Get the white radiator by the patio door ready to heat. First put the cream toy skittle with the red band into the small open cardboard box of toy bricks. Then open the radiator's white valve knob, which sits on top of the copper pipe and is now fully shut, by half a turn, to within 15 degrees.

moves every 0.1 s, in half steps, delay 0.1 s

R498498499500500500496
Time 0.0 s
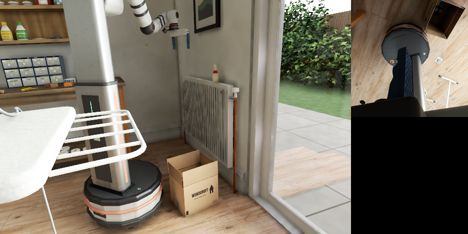C516 R500493653500600500589500455096e461459603

R513490499503502497500
R537476501510508493491
R560462502514512489500
R580452502518516484494
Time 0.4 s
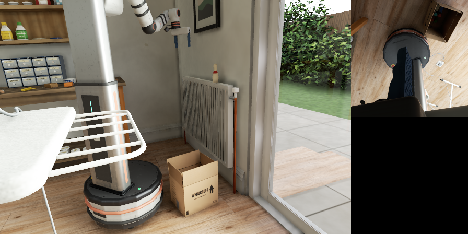C516 R508488654505600506587499450086e466458602

R589446502521518483500
R589444502521518483494
R589442502521518481500
R591442503521518481494
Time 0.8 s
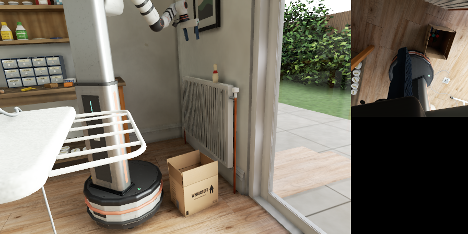C516 R529476654519596520579497439074e478455599

R591442501521520481500
R591442501521520481494
R590442500521518483500
R585444500521518483500
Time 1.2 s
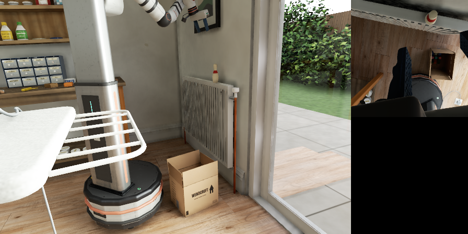C516 R550464655535588531569498427062e488448597

R570454500515514485500
R550466500512510488500
R529478499508508492500
R507490499503504497497
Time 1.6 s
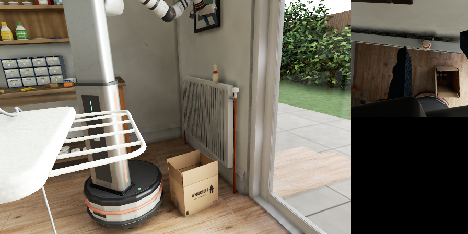C516 R563456655545582536562500422062e493444597

R498498499
hold
hold
hold
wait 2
